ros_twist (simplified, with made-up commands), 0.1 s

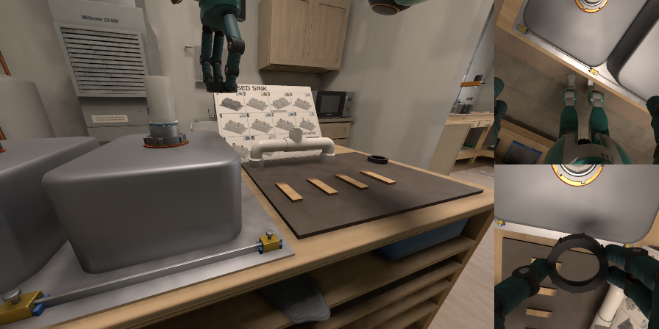R 446 -283 234, 1 1 -100, 97 -24 1, 49, tips 0 -33 145, 12 32 147, -12 34 147. L 469 71 348, 0 0 -100, 0 -100 0, 126, tips 0 75 145, 12 -74 147, -12 -74 147. Base. Head -46 20. Camera 172 -67 196, 65 -67 -34, -72 -70 0

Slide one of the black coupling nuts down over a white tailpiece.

right_twist: {linear: {x: 0.062, y: 0.203, z: 0.104}, angular: {x: 0.00, y: 0.00, z: 1.46}}
right_gripper: {position: 0.034}
right_thumb: {thumb_x: 0.000, thumb_y: 0.000, thumb_z: 0.000}
right_index: {index_x: 0.000, index_y: 0.000, index_z: 0.000}
right_middle: {middle_x: 0.000, middle_y: 0.000, middle_z: 0.000}
left_twist: {linear: {x: 0.000, y: 0.000, z: 0.000}, angular: {x: 0.00, y: 0.00, z: 0.00}}
left_gripper: {position: 0.126}
left_thumb: {thumb_x: 0.000, thumb_y: 0.000, thumb_z: 0.000}
left_index: {index_x: 0.000, index_y: 0.000, index_z: 0.000}
left_middle: {middle_x: 0.000, middle_y: 0.000, middle_z: 0.000}
cmd_vel: {linear: {x: 0.000, y: 0.000}, angular: {z: 0.00}}
head: {pan: 0.00, tilt: 0.00}
